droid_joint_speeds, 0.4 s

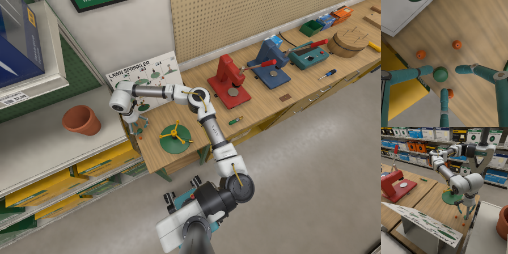R joints 102 13 -96 69 -82 89 36, 596 55 40, 0 0 -100, -94 -35 0, 47, tips 0 -31 200, 26 15 199, -26 15 200. Torso joints 299. Camera 99 -34 902, 37 -20 -91, -48 -88 0

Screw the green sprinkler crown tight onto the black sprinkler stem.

[-0.06, -0.03, -0.03, -0.02, -0.04, -0.06, 0.02, 0.73, 0.000, 0.000, 0.000, 0.000, 0.000, 0.000, 0.000, 0.000, 0.000, 0.000]
